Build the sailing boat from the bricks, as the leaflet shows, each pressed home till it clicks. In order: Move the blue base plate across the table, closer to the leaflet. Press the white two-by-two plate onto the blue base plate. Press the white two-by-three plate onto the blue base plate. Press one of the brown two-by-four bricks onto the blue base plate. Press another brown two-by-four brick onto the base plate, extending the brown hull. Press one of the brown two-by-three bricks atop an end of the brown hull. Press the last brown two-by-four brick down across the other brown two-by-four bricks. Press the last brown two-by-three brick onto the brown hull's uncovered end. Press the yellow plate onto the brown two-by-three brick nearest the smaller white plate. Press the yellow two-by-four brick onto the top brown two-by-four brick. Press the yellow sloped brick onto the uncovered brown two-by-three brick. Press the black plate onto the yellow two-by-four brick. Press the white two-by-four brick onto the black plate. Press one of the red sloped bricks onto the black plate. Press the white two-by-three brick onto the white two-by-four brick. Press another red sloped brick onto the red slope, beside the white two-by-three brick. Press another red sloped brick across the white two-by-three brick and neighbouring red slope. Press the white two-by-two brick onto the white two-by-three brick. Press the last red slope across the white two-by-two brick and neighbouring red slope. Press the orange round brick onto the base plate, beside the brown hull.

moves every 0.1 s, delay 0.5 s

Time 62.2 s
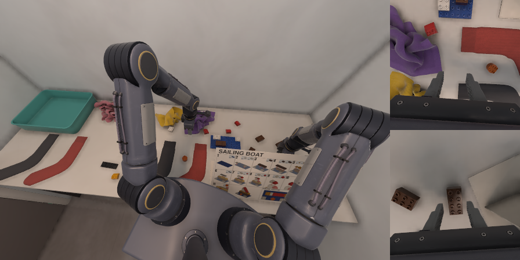C557 R621694327500600500456500410046e593569294 L495671359500600500485500401044e465549323 E520557

hold
hold
hold
R500499499501500501460
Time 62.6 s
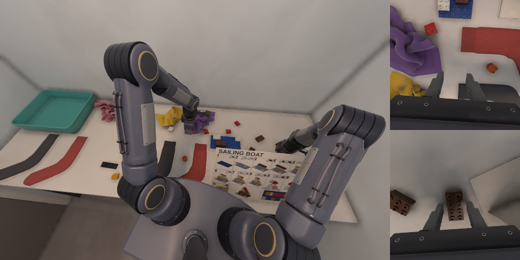C557 R621701327500600500456500410046e595574297 L495671359500600500485500401044e465549323 E520557

R500499499501500501460
R500499499500500500460
R499499500500500500464
hold
hold
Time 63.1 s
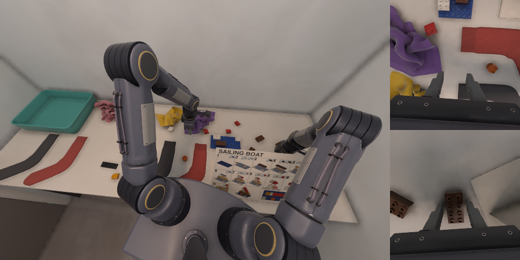C557 R621702327500600500456500410046e596575297 L495671359500600500485500401044e465549323 E520557

hold
hold
R500493499
R500482499
R494474501500499499500
